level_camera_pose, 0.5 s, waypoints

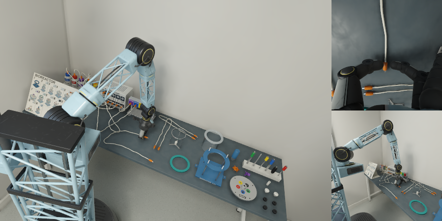R 44 1194 1160, 2 100 6, 35 -6 94, 15, tips 0 -20 158, 30 125 157, 0 18 160, -30 121 160. Base. Camera 2015, 11 62 78, 98 -17 0
R511799540502600506535494594015t500500500i500500500m500500500r500500500 B500500500

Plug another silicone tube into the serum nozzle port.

R511803540502600506536494593004t500505500i500501499m500493500r500503497
